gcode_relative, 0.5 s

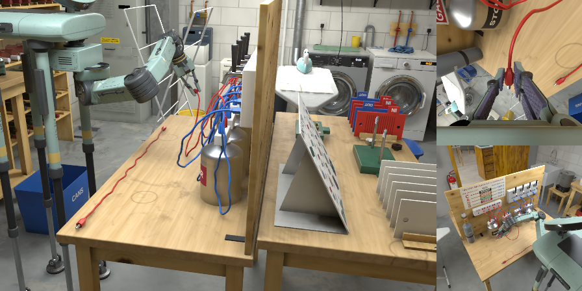R 594 210 1018, 38 30 -88, -78 -40 -47, 17. Base. Camera 1012 -1553 1458, -16 92 -36, 98 18 3

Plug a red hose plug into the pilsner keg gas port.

G91 G1 X48.2 Y-121.4 Z70.7 A-11.3 B-14.3 C-0.4 S0.3
